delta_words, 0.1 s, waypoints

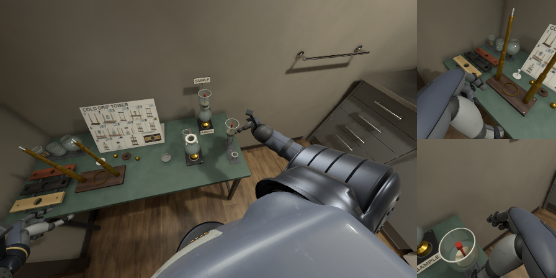R 189 571 525, -49 76 44, 67 0 74, 96, tips 15 -12 123, 21 105 124, 4 106 126, -12 105 122, -28 101 104. L -511 535 84, 15 77 62, 97 0 -24, 49, tips 15 -3 125, 15 -90 125, 6 -44 74, -10 -40 66, -21 -39 59. Head -33 53. Camera 803, 0 80 61, 100 0 0

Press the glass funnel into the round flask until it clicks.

R left 30 down 29 away 25 close 1t500505501i500497501m500497499r500498500l500502499 L right 0t500500500i500500500m500500500r500500500l500500500 E504500
